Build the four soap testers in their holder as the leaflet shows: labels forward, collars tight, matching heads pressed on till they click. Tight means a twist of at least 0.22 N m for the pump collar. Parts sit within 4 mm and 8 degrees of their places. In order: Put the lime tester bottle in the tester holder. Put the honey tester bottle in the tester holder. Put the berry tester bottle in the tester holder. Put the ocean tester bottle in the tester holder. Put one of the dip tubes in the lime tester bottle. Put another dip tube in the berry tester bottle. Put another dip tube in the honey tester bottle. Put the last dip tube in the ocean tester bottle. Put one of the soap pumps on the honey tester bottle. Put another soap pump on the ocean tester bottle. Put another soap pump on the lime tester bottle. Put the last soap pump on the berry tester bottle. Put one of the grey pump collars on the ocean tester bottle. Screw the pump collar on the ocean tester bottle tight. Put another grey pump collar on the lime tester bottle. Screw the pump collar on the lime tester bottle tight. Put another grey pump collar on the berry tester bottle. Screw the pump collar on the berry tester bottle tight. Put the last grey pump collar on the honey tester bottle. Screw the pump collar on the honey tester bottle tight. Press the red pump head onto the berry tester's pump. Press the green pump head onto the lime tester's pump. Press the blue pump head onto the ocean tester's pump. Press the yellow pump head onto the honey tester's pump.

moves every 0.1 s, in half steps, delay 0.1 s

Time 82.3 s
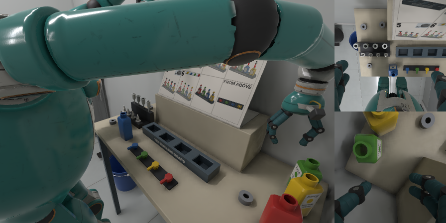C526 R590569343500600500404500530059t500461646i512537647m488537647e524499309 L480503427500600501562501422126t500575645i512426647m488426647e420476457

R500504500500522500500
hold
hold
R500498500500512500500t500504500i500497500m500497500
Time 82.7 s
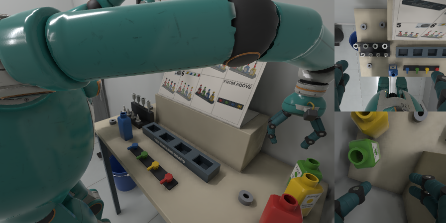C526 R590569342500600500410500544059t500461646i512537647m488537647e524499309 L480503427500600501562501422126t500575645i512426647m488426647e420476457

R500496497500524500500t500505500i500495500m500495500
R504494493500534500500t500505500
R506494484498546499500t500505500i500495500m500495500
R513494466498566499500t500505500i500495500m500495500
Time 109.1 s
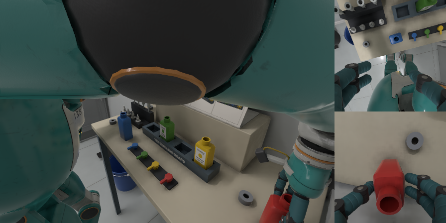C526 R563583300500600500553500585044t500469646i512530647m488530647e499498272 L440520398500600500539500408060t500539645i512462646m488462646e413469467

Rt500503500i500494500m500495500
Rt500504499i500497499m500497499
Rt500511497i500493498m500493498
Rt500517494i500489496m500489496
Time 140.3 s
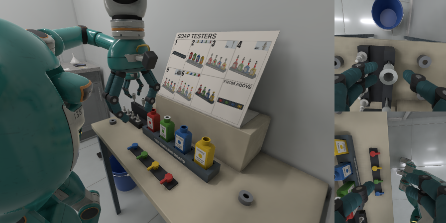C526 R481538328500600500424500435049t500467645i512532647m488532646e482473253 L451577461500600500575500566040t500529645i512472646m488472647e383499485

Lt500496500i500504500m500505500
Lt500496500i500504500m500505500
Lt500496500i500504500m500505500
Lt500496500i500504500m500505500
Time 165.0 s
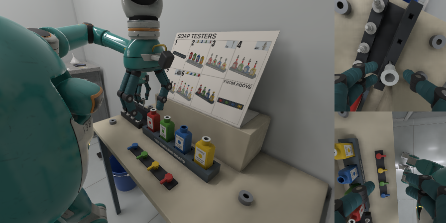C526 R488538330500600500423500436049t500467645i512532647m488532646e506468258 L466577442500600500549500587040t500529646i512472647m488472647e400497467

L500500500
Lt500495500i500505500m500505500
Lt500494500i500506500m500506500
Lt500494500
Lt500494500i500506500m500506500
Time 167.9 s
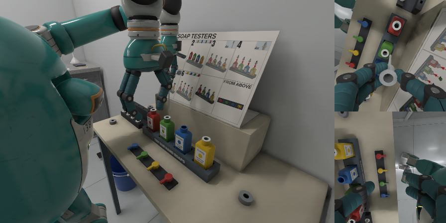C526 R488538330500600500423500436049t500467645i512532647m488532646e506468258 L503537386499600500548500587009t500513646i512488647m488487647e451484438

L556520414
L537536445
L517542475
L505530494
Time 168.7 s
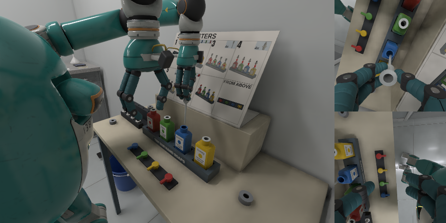C526 R488537330500600500423500436049t500467645i512532647m488532646e506468258 L515543367500600500548500587009t500513646i512488647m488487647e464487421

L496508505493500502500
L496512505
L499516502
L500528500
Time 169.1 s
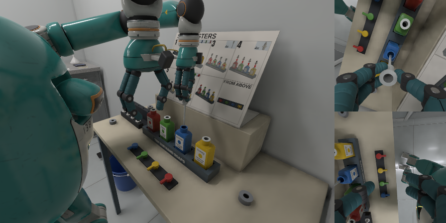C526 R488538330500600500423500436049t500467645i512532647m488532646e506468258 L514545367499600497549503587009t500513646i512488647m488487647e463489423

L500538500
L500550500
L500558500498500499500
L500560500
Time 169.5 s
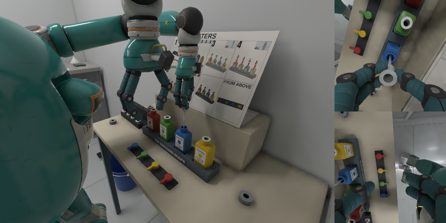C526 R488538329500600500423500436049t500467645i512532647m488532646e506468258 L515551367499600497548503587009t500513646i512488647m488487647e464493423

L500552500
L500540500
L500528500
L500514500
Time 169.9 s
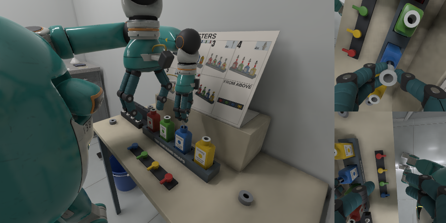C526 R488538330500600500423500436049t500467645i512532647m488532646e506468258 L514565367500600496549503587009t500513646i512488647m488487647e465499424

hold
hold
L501504498502500501500
L501506498503500503500
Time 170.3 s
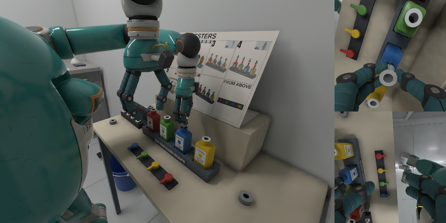C526 R488537330500600500423500436049t500467645i512532647m488532646e506468258 L514566367500600496549503587009t500513646i512488647m488487647e465500424

L501506498
L500506500
L500514500
L500518500
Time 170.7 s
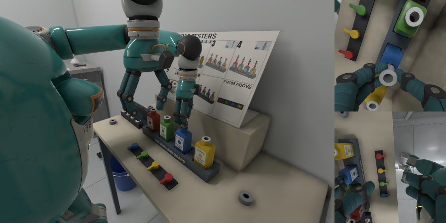C526 R488538329500600500423500436049t500467645i512532647m488532646e506468258 L515568367499600498549503587009t500513646i512488647m488487647e465501423

L500514500
L500508500
hold
hold
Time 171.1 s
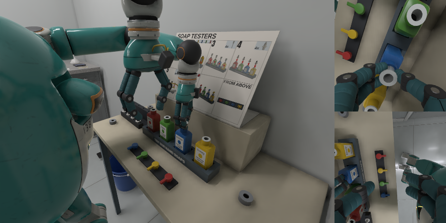C526 R488538329500600500423500436049t500467645i512532647m488532646e506468258 L515571367499600498549503587009t500514646i512488647m488487647e466502423

Lt500496498i500503499m500503499
Lt500499500i500501500m500501500
L500502500500502500500t500501500i500499500m500499500
Lt500502500i500497500m500498500
Lt500503500i500496500m500496500
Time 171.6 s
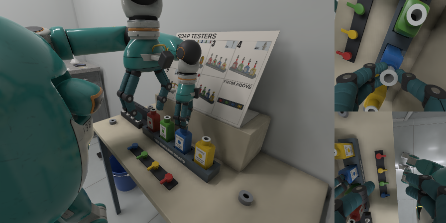C526 R488538330500600500423500436049t500467645i512532647m488532646e506468258 L515571367499600498549503587011t500515646i512488647m488487647e465502423

Lt500504499i500495500m500495500
L500506500t500505499i500494500m500493500
L500510500502498501500t500503500i500494501
L500514500t500501500i500494501m500494501
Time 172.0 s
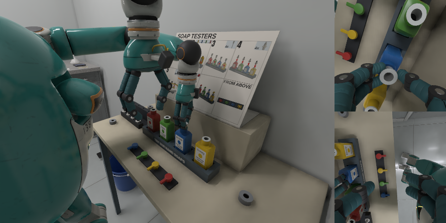C526 R488538330500600500423500436049t500467645i512532647m488532646e506468258 L515571367499600498549503587018t500520645i512485645m488484645e465502423

L500518500i500493502m500494502
Lm500493503
L498518499i500492503m500492503
Li500491504m500491504
Li500490504
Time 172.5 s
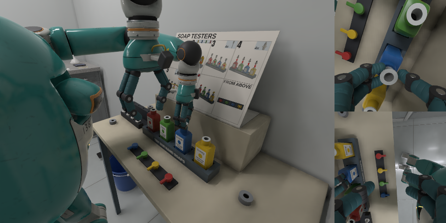C526 R488538330500600500423500436049t500467645i512532647m488532646e506468258 L515571367498600497549503587019t500520646i512485644m488484644e466503423

L503500500500500500500m500490504
Li500489505m500490505
Lm500492503
Li500502499m500503499
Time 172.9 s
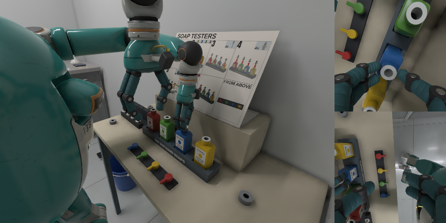C526 R488538330500600500423500436049t500467645i512532647m488532646e506469258 L515572367498600497549504587028t500520646i512475649m488475649e466503423

Li500506498m500507498
Li500507498
L500502500i500504499m500504499
hold
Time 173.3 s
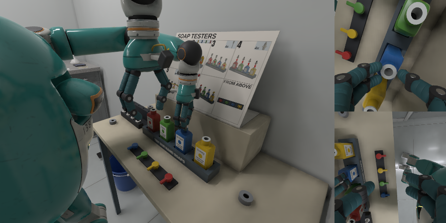C526 R488537329500600500423500436049t500467645i512532647m488532646e506468258 L515571367498600497549503587023t500520646i512480647m488480647e466503423

L500504500t500506500i500495500m500495500
L497510500t500507500i500494500m500494500
L497514500
L497510500500502500500
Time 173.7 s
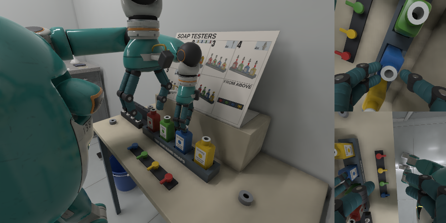C526 R488537329500600500423500436049t500467645i512532647m488532646e506468258 L515573367498600497549503587032t500525646i512477647m488477647e466503423

L499498502
L496476505504498498500
L484460515505494497500
L459460541503492497500
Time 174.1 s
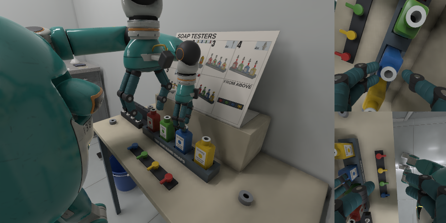C526 R488537330500600500423500436049t500467645i512532647m488532646e506468258 L514570368499600499548501588035t500527646i512475647m488475647e465502423

L434474567500492500500
L419490584499494502500
L414502587499496502500
L414508587502494501500
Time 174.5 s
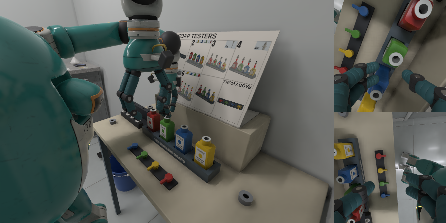C526 R488538330500600500423500436049t500467645i512532647m488532646e506468258 L499565383501600499543500590035t500527646i512475647m488475647e455497438

L413510588502494501500
L413510588500494503500
L413514588500494503500e391490559
L414522587500494500500e386490549
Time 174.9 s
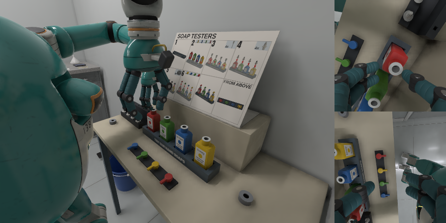C526 R488538329500600500423500436049t500467645i512532647m488532646e506468258 L480567402500600500539500592035t500527646i512475647m488475647e434496456

L419534581500494500500
L434558567500492503500
L454570550502492501500
L475566526
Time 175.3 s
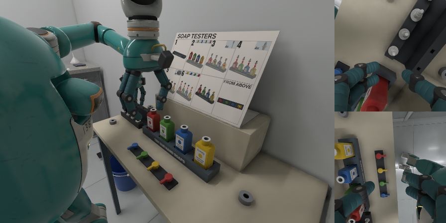C526 R488537330500600500423500436049t500467645i512532647m488532646e506468258 L464577419500600500534500594035t500527646i512475647m488475647e411496465

L489550509500498500500
L499524502500498500500
L500506500
L500500500
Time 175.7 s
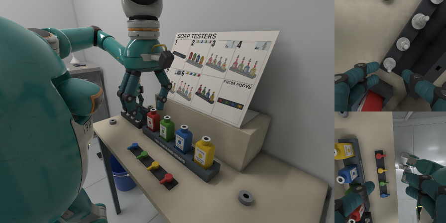C526 R488538329500600500423500436049t500467645i512532647m488532646e506468258 L461586421500600500532500595035t500527646i512475647m488475647e408501466

hold
L500502500t500495500i500505500m500505500
L502506501
L503510503t500495500
L502512501t500497499i500504499m500503499
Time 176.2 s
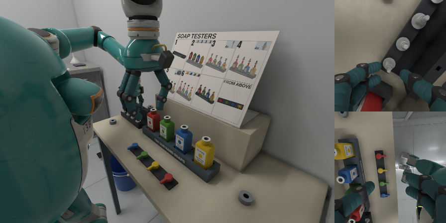C526 R488538330500600500423500436049t500467645i512532647m488532646e506468258 L462586421500600500532500595027t500523646i512479647m488479647e408501466

L500516500t500499500i500501500m500501500
L500524500
L501528498
L501526498
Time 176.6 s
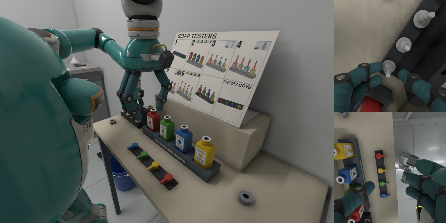C526 R488538330500600500423500436049t500467645i512532647m488532646e506468258 L462591421500600500532500595024t500521645i512480647m488480647e409503466

L500520500
hold
hold
L500500500t500498500i500503500m500502500
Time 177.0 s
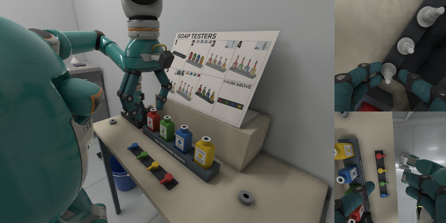C526 R488538330500600500423500436049t500467645i512532647m488532646e506468258 L462594421500600500532500595025t500521645i512480647m488480647e410506466

Lt500495500i500506500m500506500
hold
Lt500495500i500506500m500506500
Lt500495500i500506500m500506500
Lt500495500i500506500m500506500
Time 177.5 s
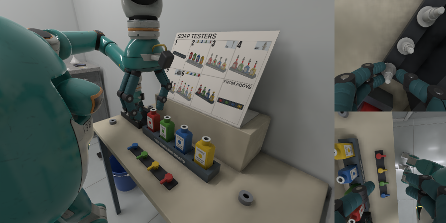C526 R488538330500600500423500436049t500467645i512532647m488532646e506468258 L462594421500600500532500595014t500517645i512485647m488485647e410506466

Lt500495500i500506500m500506500
Lt500495500i500506499m500506499
Lt500499499i500502499m500502499
L500484500t500496498i500504498m500504498e498484499
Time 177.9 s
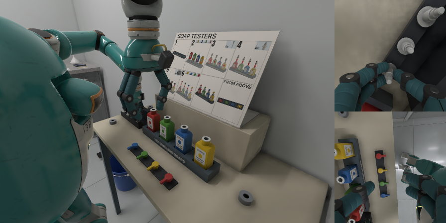C526 R488538329500600500423500436049t500467645i512532647m488532646e506468258 L462594421500600500532500595005t500513646i512490648m488490647e410506466

L500460500t500495497i500504498
L503430497t500494498
L504408495
L515396486
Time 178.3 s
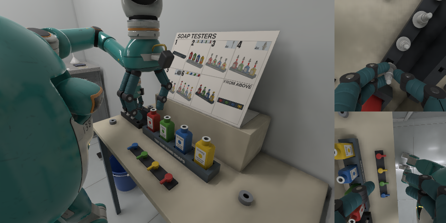C526 R488538330500600500423500436049t500467645i512532647m488532646e506468258 L462586421500600500532500595004t500512645i512491647m488491647e408501466

L525398474
L544412456e553466482
L561430436e585472473
L574454424
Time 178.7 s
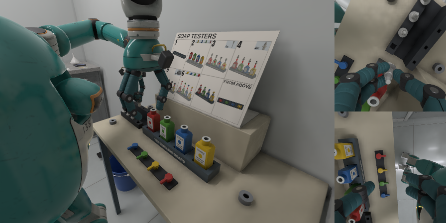C526 R488538330500600500423500436049t500467645i512532647m488532646e506468258 L468564415501600500532500595004t500512645i512491647m488491647e412492464

L579476418
L582490415
L582496412
L585496412
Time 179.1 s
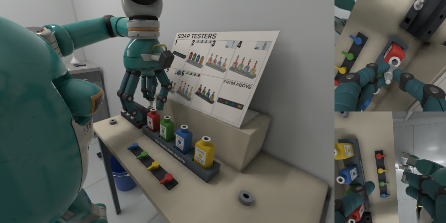C526 R488538330500600500423500436049t500467645i512532647m488532646e506469258 L485557398500600500532500595004t500512645i512491647m488491647e436491453

L585494412
L583494413e579498412
L582496415
L583496413
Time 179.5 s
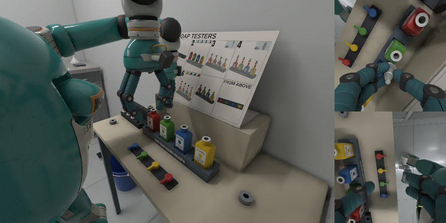C526 R488538330500600500423500436049t500467645i512532647m488532646e506468258 L503556378499600500532500595003t500512645i512491647m488491647e456492435

L583498413
L583502416498500499500
L579510421
L561520439
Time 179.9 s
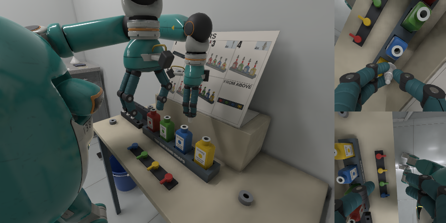C526 R488538330500600500423500436049t500467645i512532647m488532646e506468258 L521556359499600500532500595003t500511645i512491647m488491647e469494411

L537528463
L519522485
L507510498
hold
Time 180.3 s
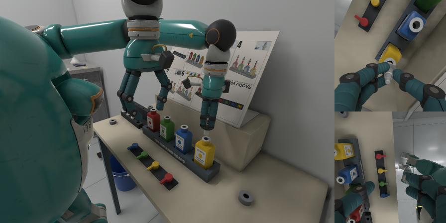C526 R488538329500600500423500436049t500467645i512532647m488532646e506468258 L530560349499600500532501595003t500511645i512491647m488491647e473498396

hold
L500502500
L500504500498500499500
L500506503496500499500
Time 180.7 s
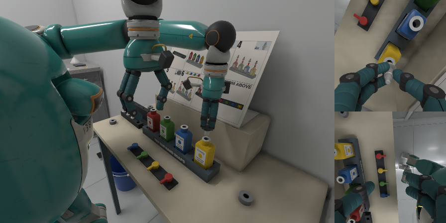C526 R488538329500600500423500436049t500467645i512532647m488532646e506468258 L531561349500600500532500595003t500511645i512491647m488491647e473498397

L500508503496500499500
L500510500497500500500
L500510500
L500510500
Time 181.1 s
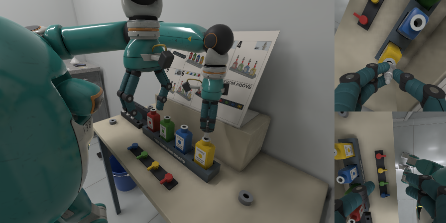C526 R488538330500600500423500436049t500467645i512532647m488532646e506468258 L531562349500600497532503595003t500511645i512491647m488491647e473500399

L500510500
L500510500
L500510500
L500510500
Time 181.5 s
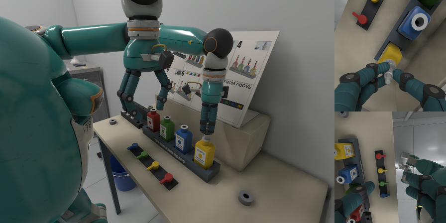C526 R488538330500600500423500436049t500467645i512532647m488532646e506468258 L531565349500600497532503595003t500511645i512491647m488491647e473501399

L500508500
L500508500
L500510500
L500510500
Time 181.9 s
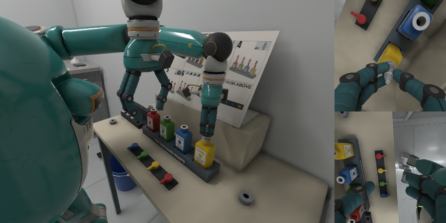C526 R488538330500600500423500436049t500467645i512532647m488532646e506468258 L531567350500600497532503595003t500511645i512491647m488491647e473502399

L500510500
L500510500
hold
hold
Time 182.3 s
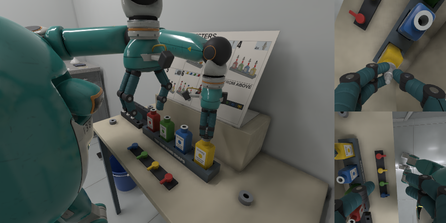C526 R488538330500600500423500436049t500467645i512532647m488532646e506468258 L531569350500600497532503595003t500511645i512491647m488491647e473503399

hold
Lt500497499i500503499m500502499
L500500500500502500500t500499500i500501500m500501500
Lt500501500i500499500m500499500
L500500500500502500500t500503500i500497500m500497500
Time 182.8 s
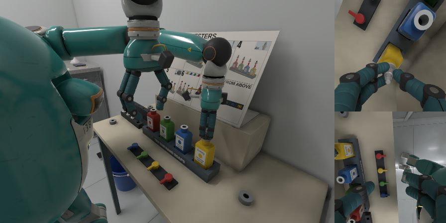C526 R488538330500600500423500436049t500467645i512532647m488532646e506468258 L531569350500600497533503594004t500512646i512491647m488491647e473503399

Lt500504500i500496500m500496500
L500500500500502500500t500505500i500493500m500493500
Lt500507500i500490500m500490500
L500498500i500493500m500493500
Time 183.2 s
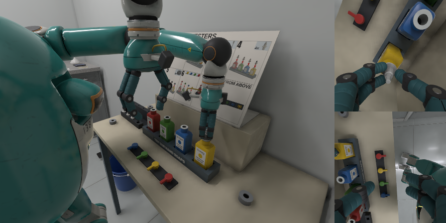C526 R488538330500600500423500436049t500467645i512532647m488532646e506468258 L531569350500600497534503594014t500516646i512486647m488486647e473503399

L498482499503498500500
L497460500506496500500
L492446509504496501500
L482448521
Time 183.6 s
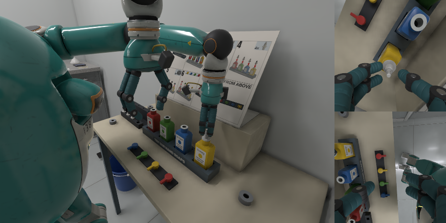C526 R488538329500600500423500436049t500467645i512532647m488532646e506468258 L530563350501600500533500595024t500521646i512480647m488480647e473500398

L466472539
L455502551
L462518547
L474520530
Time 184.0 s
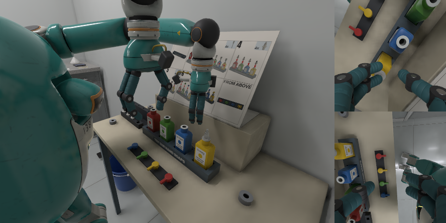C526 R488538330500600500423500436049t500467645i512532647m488532646e506468258 L523559359500600500532500595024t500521646i512480647m488480647e470496409

L488514514
L497506503
hold
hold
B499501501
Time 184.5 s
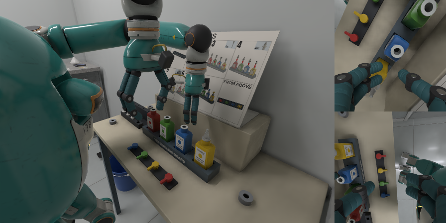C526 R488538329500600500423500436049t500467645i512532647m488532646e506468258 L520562361500600500532500595024t500521646i512480647m488480647e468497415

B492505511
B480511527
B471515538
B472515537
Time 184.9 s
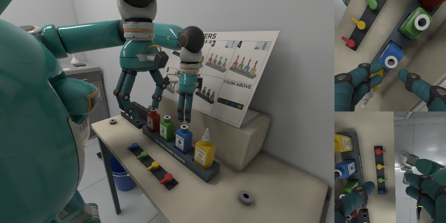C526 R483538334499600500426500432049t500467645i512532647m488532646e505469262 L513562368499600500527500596024t500521646i512480647m488480647e461497417

B482510524
L507504498
hold
hold
